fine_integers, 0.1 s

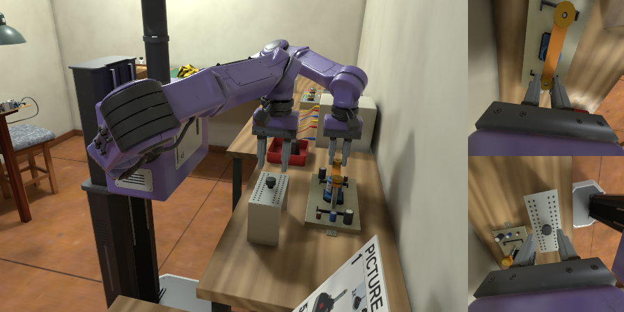R 387 -130 986, 0 -1 -100, -100 -1 1, 42. L 536 73 927, 0 0 -100, -100 -5 0, 24. Base. Camera 492 -858 1329, -24 88 -41, 96 27 1
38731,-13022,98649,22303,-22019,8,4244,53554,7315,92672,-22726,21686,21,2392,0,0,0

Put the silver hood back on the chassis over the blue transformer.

38737,-13026,98646,22285,-22045,-1,4244,53565,7304,92681,-14899,27651,20,0,5,1,-1
